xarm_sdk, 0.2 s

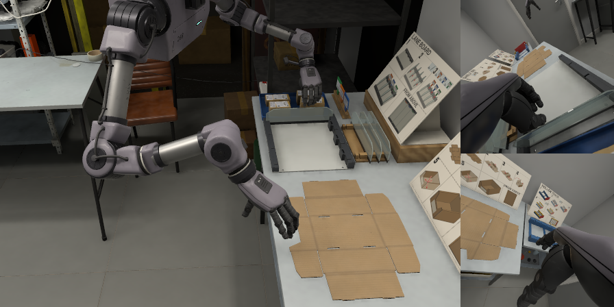R 468 -406 270, 0 0 -100, 100 0 0, 96, tips 15 -12 123, 26 105 124, 5 106 125, -16 106 122, -40 102 103. L 350 442 110, 5 -11 -99, -47 87 -12, 13, tips 15 -33 124, 22 -61 125, 5 -61 125, -12 -62 122, -31 -62 109. Base. Camera 685 -1134 1016, -32 74 -59, 93 38 -2
right.set_servo_cartesian([467.7, -406.3, 270.0, -180.0, 0.0, 90.0])
right.set_gripper_position(850)
right.move_thumb(15.0, -12.0, 123.1)
right.move_index(25.9, 105.4, 124.4)
right.move_middle(5.0, 106.3, 125.3)
right.move_ring(-16.1, 106.2, 121.7)
right.move_little(-39.7, 102.0, 103.2)
left.set_servo_cartesian([350.1, 442.2, 109.7, -173.0, -0.3, -151.6])
left.set_gripper_position(118)
left.move_thumb(15.5, -32.8, 124.4)
left.move_index(21.7, -61.2, 125.5)
left.move_middle(5.0, -61.0, 125.3)
left.move_ring(-12.1, -61.7, 122.0)
left.move_little(-31.2, -62.0, 109.5)
base.move(0.0, 0.0, 0.0)

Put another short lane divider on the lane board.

right.set_servo_cartesian([467.6, -406.4, 269.7, -180.0, 0.0, 90.0])
left.set_servo_cartesian([388.9, 432.8, 113.4, -173.0, -0.7, -138.1])
left.set_gripper_position(119)
left.move_thumb(15.5, -32.5, 124.4)
left.move_index(21.3, -61.3, 125.5)
left.move_middle(5.0, -61.1, 125.3)
left.move_ring(-11.8, -61.6, 122.0)
left.move_little(-30.9, -61.8, 109.4)
